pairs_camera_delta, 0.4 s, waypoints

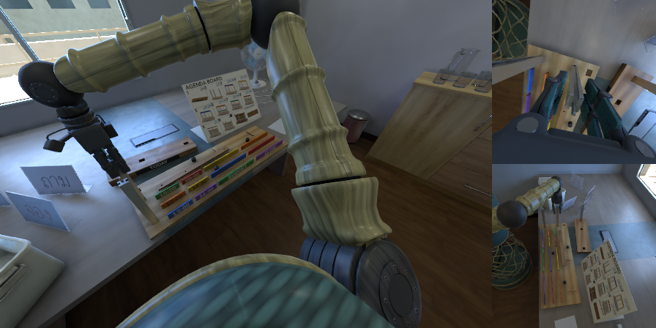R -392 6 495, 0 72 70, -69 -50 52, 34. Camera 545, 0 -72 -69

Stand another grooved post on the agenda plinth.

position x=+0 y=+4 z=+4 rotation rx=+0.0 ry=-0.1 rz=+0.0
